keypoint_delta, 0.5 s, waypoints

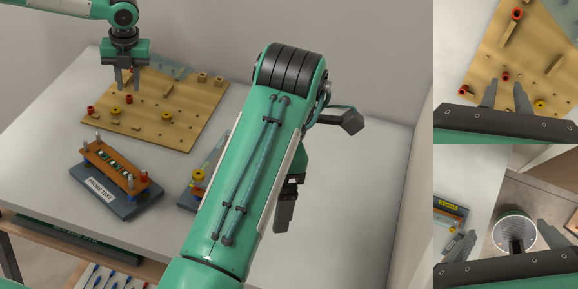R 107 617 565, 0 100 0, 15 0 -99, 110. L -177 855 1124, 1 100 -1, 100 -1 1, 29. Base. Camera 917, 3 68 73, 100 -5 0

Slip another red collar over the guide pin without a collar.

R500500500 L500535500499501501499500501 B500500500
